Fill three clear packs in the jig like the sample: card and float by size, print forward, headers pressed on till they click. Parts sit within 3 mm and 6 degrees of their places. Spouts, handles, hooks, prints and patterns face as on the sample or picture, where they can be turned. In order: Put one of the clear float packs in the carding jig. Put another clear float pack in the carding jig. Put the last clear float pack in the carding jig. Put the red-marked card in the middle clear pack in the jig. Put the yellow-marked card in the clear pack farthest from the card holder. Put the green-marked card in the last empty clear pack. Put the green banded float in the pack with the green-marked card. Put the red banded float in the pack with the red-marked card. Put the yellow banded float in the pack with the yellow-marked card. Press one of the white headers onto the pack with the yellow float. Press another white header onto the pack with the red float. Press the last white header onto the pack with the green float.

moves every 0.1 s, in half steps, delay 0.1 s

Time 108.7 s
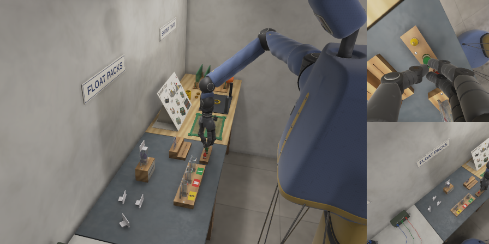C530 R541752627503600492563492423000t500491677i515509679m485508678e620607672

R501486497t500504499
R500470496
R500446494
R497426488
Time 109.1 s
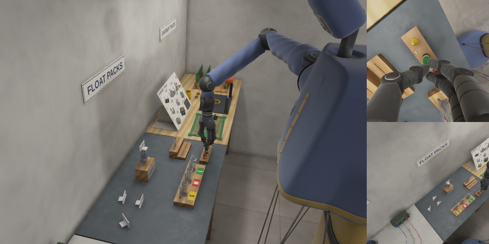C530 R540749627503600492563492423000t500491677i515509679m485507678e622605672

R491416471e507474501
R478414451500498500500e484470498
R466432430e450476494
R460454415499496498500e430488491
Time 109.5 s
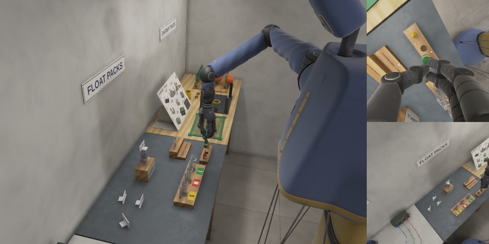C530 R538734622502600492563493423000t500491677i515509679m485506678e622601672

R454468406499496498500e413488487
R454476406499496498500e407488483
R454478402499496498500e404488480
R455478404500496500500e407490477
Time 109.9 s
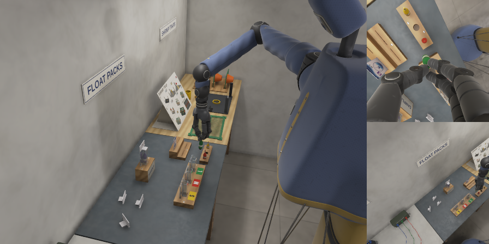C530 R528726601504600493565492425000t500491677i515509679m485506678e599597668

R461480412500496500500
R466490425500496500500
R479504452
R490514476
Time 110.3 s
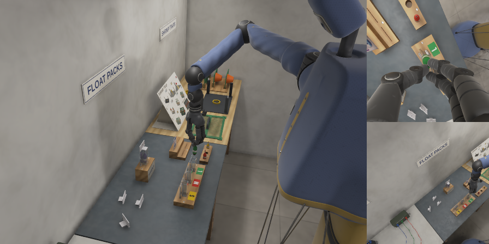C530 R521723586504600493567492426000t500491677i515508679m485506678e585595664

R499510492498500501500
R503502497
hold
hold
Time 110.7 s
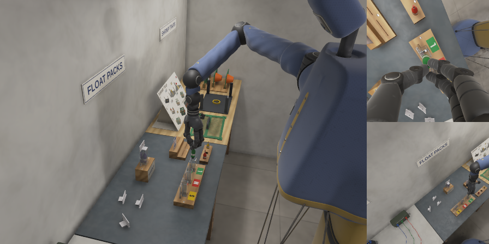C530 R519726583504600492568492427000t500491677i515508679m485506678e582597662

R501498497500502500500
R500498500500508500500
R503500501499514498500
R503500501499520498500
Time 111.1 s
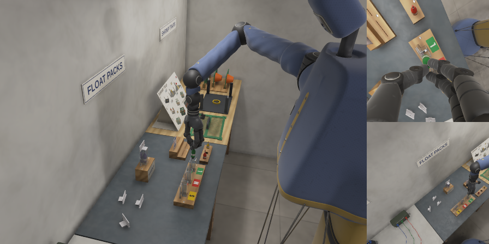C530 R519726583504600492566491425000t500491677i515508679m485506678e582597662

R503500501497526499500
R501500504497530497500e517504506
R503500503497528497500
R501500502497524499500
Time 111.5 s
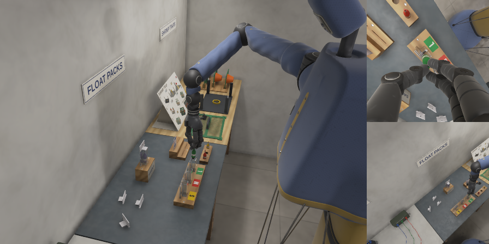C530 R519726584504599490551489415000t500491677i515508679m485506678e584598663

R502500499499516498500
R502498499500510500500
R501500497
R501506497500502500500
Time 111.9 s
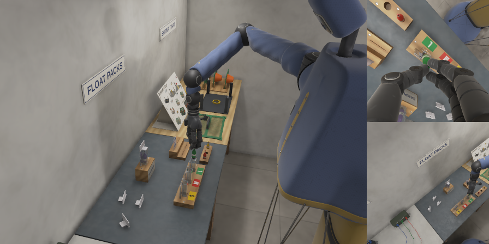C530 R519727584504599488540488409000t500491677i515508679m485506678e586599664

R501514497
R501522497
R501530497
R503536497
